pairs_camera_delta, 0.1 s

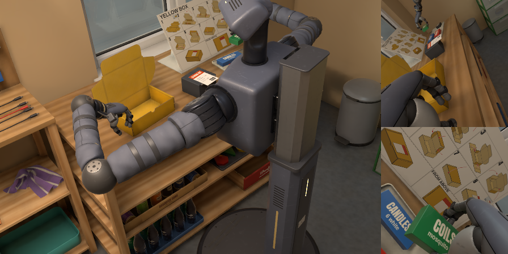R 247 -455 2085, 21 66 72, -75 -37 55, 53, tips 15 14 124, 24 81 125, 7 81 125, -9 41 57, -21 41 52. L -242 3 1518, 16 69 71, -57 65 -50, 30, tips 14 -24 125, 24 -69 125, 7 -69 126, -10 -40 66, -21 -40 60. Base. Camera 1064, -6 -79 -62

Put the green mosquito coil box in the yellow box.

R: position x=-36 y=+26 z=-30 rotation rx=-1.1 ry=-7.1 rz=-5.4 grip=-15 thumb thumb_x=+1 thumb_y=+14 thumb_z=-2 index index_x=+0 index_y=-8 index_z=-1 middle middle_x=+0 middle_y=-8 middle_z=-2 ring ring_x=-1 ring_y=+1 ring_z=-1 little little_x=+0 little_y=+1 little_z=-1 | L: position x=+0 y=+0 z=+0 grip=-1 thumb thumb_x=+0 thumb_y=+0 thumb_z=+0 index index_x=+0 index_y=+0 index_z=+0 middle middle_x=+0 middle_y=+0 middle_z=+0 little little_x=-1 little_y=+0 little_z=-1 | base forward=+0 left=+0 turn_left=+0.0
